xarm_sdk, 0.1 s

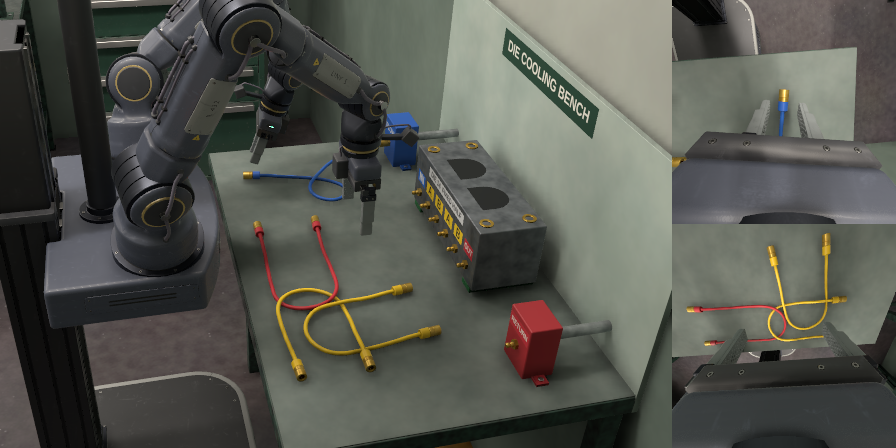R 414 -165 224, 0 0 -100, 0 -100 0, 110. L 315 348 70, -33 6 -94, 17 99 1, 40. Base. Camera 42 -1366 1034, 22 80 -56, 97 -25 3
right.set_servo_cartesian([414.1, -164.7, 223.8, 180.0, 0.1, 0.0])
right.set_gripper_position(850)
left.set_servo_cartesian([314.7, 348.2, 70.0, 179.6, -19.8, 170.4])
left.set_gripper_position(306)
base.move(0.0, 0.0, 0.0)

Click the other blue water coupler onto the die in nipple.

right.set_servo_cartesian([414.3, -164.7, 223.7, 180.0, 0.0, 0.0])
left.set_servo_cartesian([315.7, 349.4, 46.4, 180.2, -19.8, 170.3])
